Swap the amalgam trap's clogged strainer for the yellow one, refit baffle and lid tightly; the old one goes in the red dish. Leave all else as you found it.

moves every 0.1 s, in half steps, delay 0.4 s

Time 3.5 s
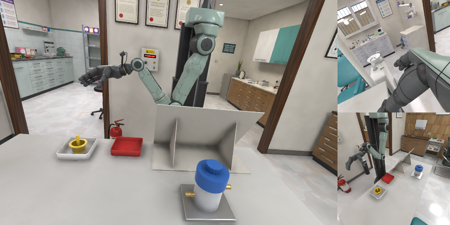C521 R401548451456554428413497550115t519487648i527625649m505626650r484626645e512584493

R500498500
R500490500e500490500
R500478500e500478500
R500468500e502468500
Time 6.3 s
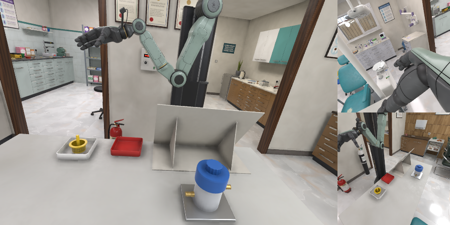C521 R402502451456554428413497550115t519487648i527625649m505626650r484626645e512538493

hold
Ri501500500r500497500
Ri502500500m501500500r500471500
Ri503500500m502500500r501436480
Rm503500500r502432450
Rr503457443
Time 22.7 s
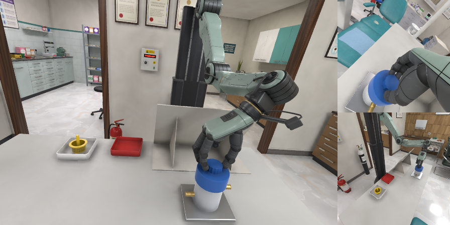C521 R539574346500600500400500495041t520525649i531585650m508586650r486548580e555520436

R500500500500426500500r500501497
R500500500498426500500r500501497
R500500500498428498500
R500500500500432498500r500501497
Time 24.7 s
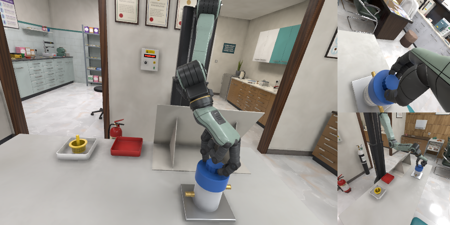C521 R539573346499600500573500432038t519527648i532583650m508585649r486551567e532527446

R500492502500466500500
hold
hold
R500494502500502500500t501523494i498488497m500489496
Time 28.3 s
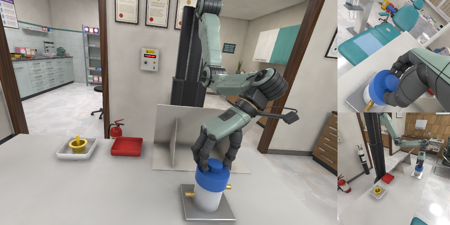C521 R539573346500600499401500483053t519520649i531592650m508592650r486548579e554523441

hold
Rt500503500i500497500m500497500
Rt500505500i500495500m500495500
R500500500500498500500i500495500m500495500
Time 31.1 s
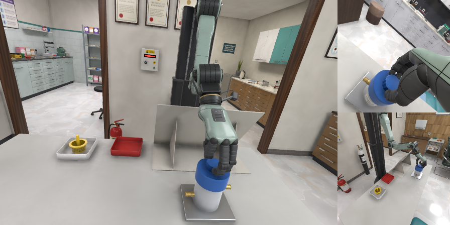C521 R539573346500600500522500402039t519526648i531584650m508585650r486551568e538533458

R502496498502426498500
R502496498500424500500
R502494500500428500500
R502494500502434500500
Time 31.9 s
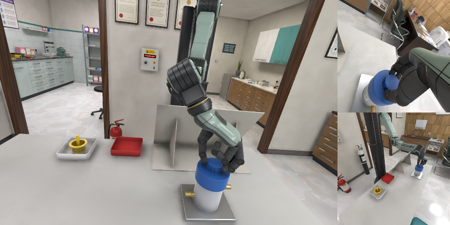C521 R539573346500600499597500474039t520526648i531583650m508584650r486551568e528516433

R502496500500502502500t501523494i498489497m500490496r500501500
Rt500507499i500497499m500497499r500501500
R502498500500504502500t500499500i500501500m500501500r500499500
R502498500502506500500r500499500
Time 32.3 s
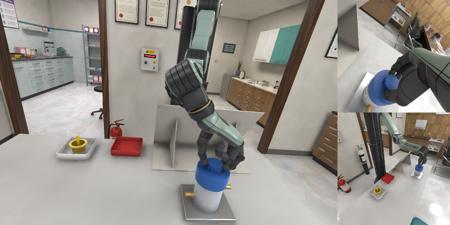C521 R539573346501600500600499496039t520526648i531584650m508584650r486551568e527509426

R502500500502508500500i500501500m500501500
R500502500500516500500t500501500i500501500m500501500
R500502502500536500500t500498500i500504500m500503500
R500502502500556500500t500495500i500506500m500506500r500499504
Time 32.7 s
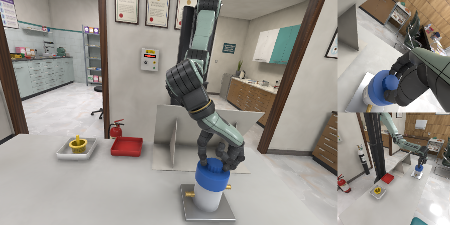C521 R539573346500600499600500494041t520524649i531585650m508585650r486551568e527509426

R500500502500568500500t500495500r500499506
R500500502500574500500t499498500r500499507
R500502502500576500500i499501500r500499507
R500502502500574500500t499501500r500499506
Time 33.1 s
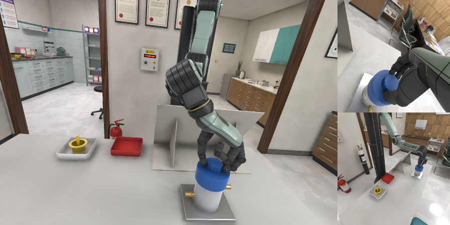C521 R539573345500600500598500478045t520523649i531587650m508587650r486550568e528514431

R500502500498570502500t500501500
R500500500498568502500
R502500502500564500500
R500502500500564500500
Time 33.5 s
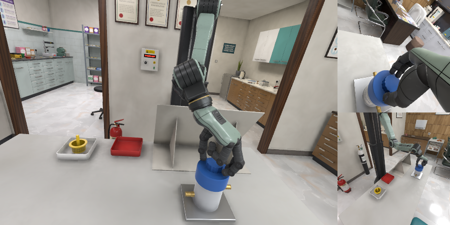C521 R539573346500600501572500430054t520519649i531592650m508592650r486549576e532526446

R500502500500564502500
R502502500500562502500
R502500500498562502500
R500502500500562502500
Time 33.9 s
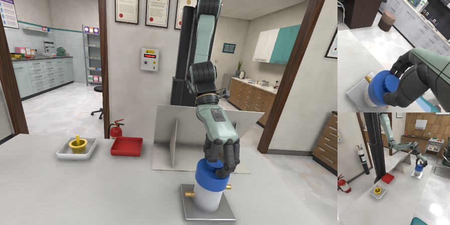C521 R539573346501600500527500404053t519519649i530592650m508592650r486548579e538533457

R500502500500562502500
R500500500500564502500
R500502500502566502500
R502500498502568502500
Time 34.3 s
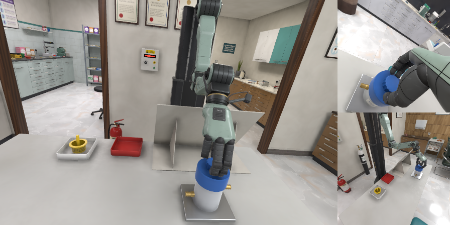C521 R539573346501600500478500402053t519520649i530592650m508592650r486548579e543535460

R502500500502570502500
R500500500502574502500
R500500500502574502500
R500500500502574502500
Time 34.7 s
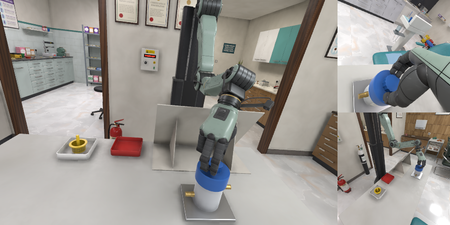C521 R539573346501600499434500425053t519520649i530592650m508592650r486548579e548533456

R500498500502558502500
R500498500502528502500
R500500502504508501500
hold
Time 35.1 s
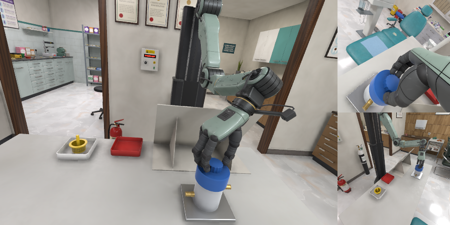C521 R539573345501600499404501471053t519520649i530592650m508592650r486548579e553525444

hold
R500500500500498500500t500503500i500497500m500497500
Rt500505500i500495500m500495500
R498500500t500505500m500495500
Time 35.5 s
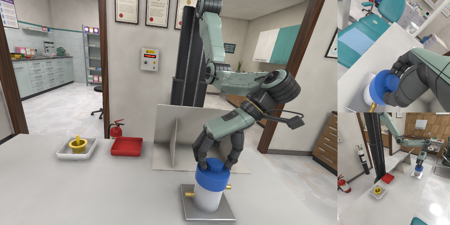C521 R539573345500600500400500498053t519520649i530592650m508592650r486548579e555519435

R498500502500498500500t500505500i500495500m500495500
R498500502500496500500t500504500i500495500m500495500
R500500500500496500500t500500499i501500500m500499500
R500500500500494500500t500512498i500495499m500495498r500500499
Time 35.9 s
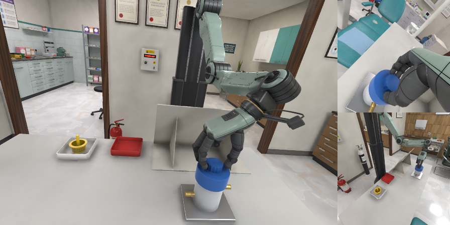C521 R539573346500600500400500497048t520522649i530589650m508589650r486548579e555519435

R500500502500486500500t501525494i499489497m499490496r500500496
R500498500500464500500t502533491i498484496m499485495
R498498500500440500500r500500496
R498498500500428500500t503532491i498483496m500484495r500500497
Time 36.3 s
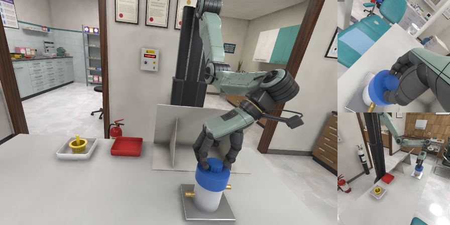C521 R539573346500600500400500495043t520524649i531586650m508586650r486548579e555520436

R498498500500426500500r500500497
R500498500500426498500r500501497
R500498500498428498500
R500498500498432500500t501533490r500501497
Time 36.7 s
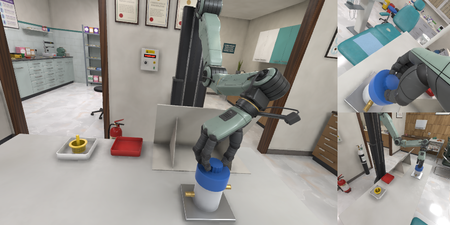C521 R539573346500600501405500468039t520527648i531585650m508585649r487548575e553525444

R500498500498434500500
R500498500500436498500r500501497
R500498500500438498500
R500498500500438498500
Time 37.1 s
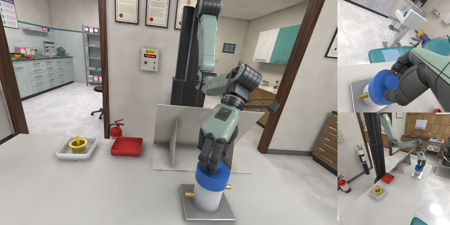C521 R539573346500600501437501422039t521526649i531585650m508584650r486549571e547533456

R500498500500438498500r500502499
R500498500500438498500
R500498500500436498500
R500496500500434500500
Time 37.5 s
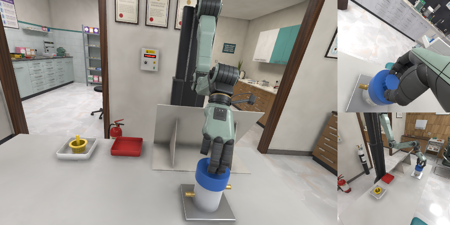C521 R539573346499600501482501402039t520527649i531585650m508584650r486550568e543535460

R500496500500432500500
R500496500502432500500
R500496500502430500500
R500494500502424498500
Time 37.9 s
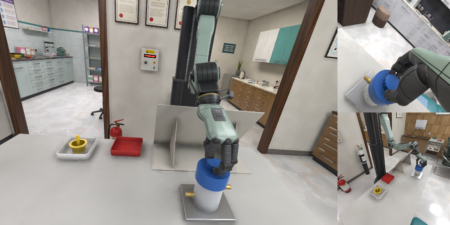C521 R539573346499600500530500405039t520527649i531585650m508584650r486552567e537533456

R500494500502422498500
R500494500500426500500
R500492500500432500500
R500494502502446500500
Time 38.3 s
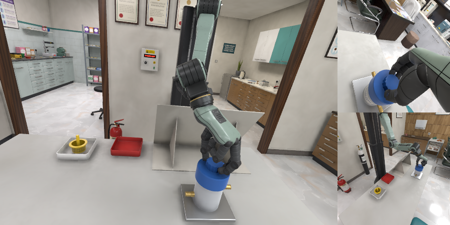C521 R539573346499600500575501433039t520527649i531585650m508584650r486552567e532526446

R502496500502474500500
R500500500500494502500
Rt503531491i498484496m500485495
Rt502524494i498488497m500489496
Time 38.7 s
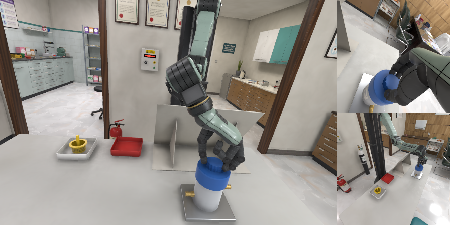C521 R539572346500600499599500484039t519527649i531585650m508585650r486552567e527513430

R500490500500502500500t502523494
R500470500500508500500
R494452501500516500500
R478448503500522500500t502527493i499487497m499488496
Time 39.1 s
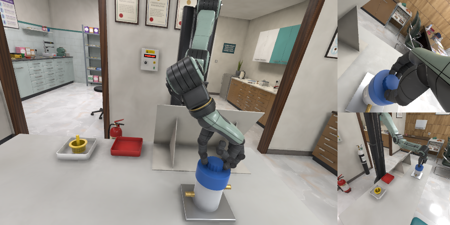C521 R539572346500600500600500496039t519527649i531585650m508585650r486552567e527509426

R454462506500526500500t502530491i498485496m499486495
R426492509502528500500t503533490i498483496m499485495
R406518511502528498500
R398528513500528500500
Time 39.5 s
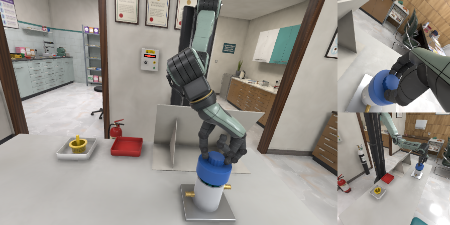C521 R538566346499600499599501490039t520526648i530585650m508585650r486552567e527511428

R401526515500528500500
R404524518500530500500
R404524522500530502500
R405526524498530502500
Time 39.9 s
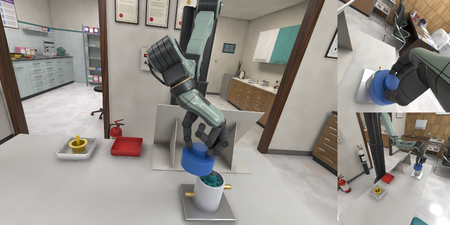C521 R523563348500600500595500469039t520527648i530585650m507585650r486552567e520514433

R405528524498532502500
R405530526500532502500
R408536527500534502500
R415542530500534500500
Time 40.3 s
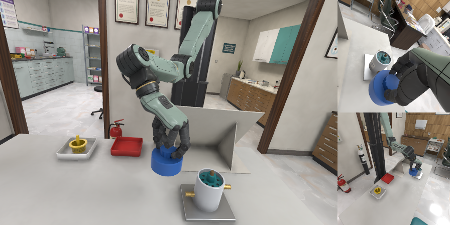C521 R501569352500600501586500448039t520527648i530585650m507585650r486552567e512516439

R421550532500534500500
R427556531498534502500
R443560527498534502500
R469558515500530502500
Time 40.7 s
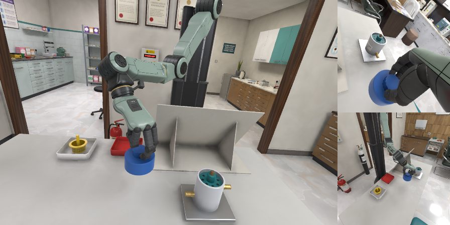C521 R480576357500600500570500428039t520527648i530585650m507585650r486552567e505518445

R491552506500522502500
R500540500498512502500t502532491m500485495
R502526500
R502510500
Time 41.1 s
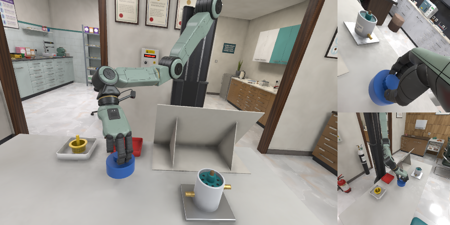C521 R464588364501600500549500413039t520527648i530585650m507585650r486552567e501520452

R502502500500500502500
hold
hold
Rt501520495i499489497m500491497
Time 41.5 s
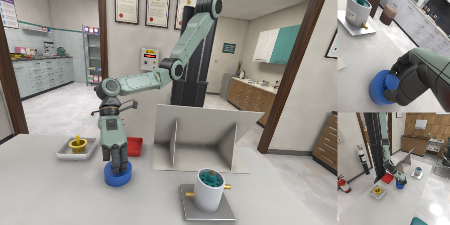C521 R463597365500600500539500408039t520527649i530585650m507585650r486552567e502521453

R500498500500498500500t500503500i500498500m500498500
Rt500499500i500501500m500501500
hold
R500492500t500500499i500501500m500501500
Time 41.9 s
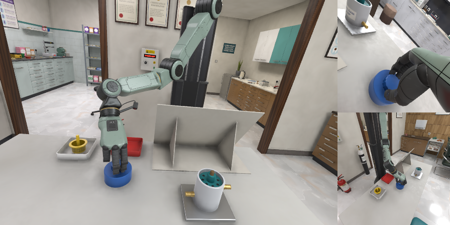C521 R463598365500600500539501408039t520527649i530585650m508585650r486552567e502521453

R500486500500502500500i500501500m500501500
R500476500t500497500i500504500m500504500
R502470500t500493500i500508500m500508500r500498505
R502472500t500492501i500508500m500508500r500498506
